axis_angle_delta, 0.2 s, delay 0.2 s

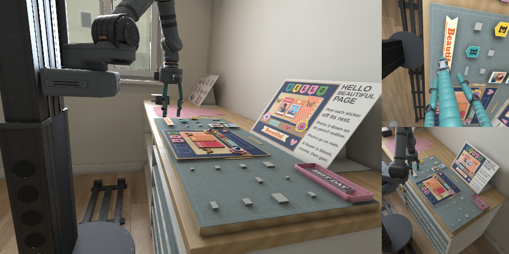R 369 118 77, 0 -1 -100, 66 75 0, 65. Base. Camera 220 -791 251, 26 93 -25, 97 -25 7

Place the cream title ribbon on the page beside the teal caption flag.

position: -0.2 4.1 -1.5; rotation: 0.04 -0.02 1.00 11.6
base: 0.0 0.0 0.0
